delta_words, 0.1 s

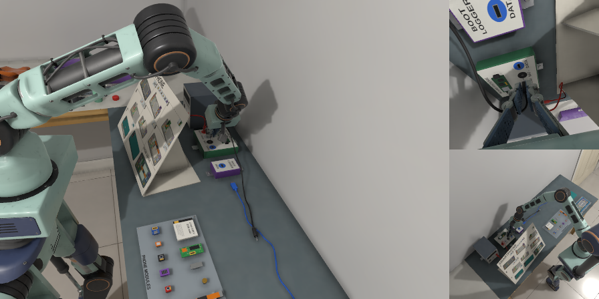R 3 618 918, -19 81 55, -94 0 -33, 11. Base. Camera 702, 5 60 80, 100 -8 0

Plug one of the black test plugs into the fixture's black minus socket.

R left 1 down 9 tipright 1 close 11 B500500500
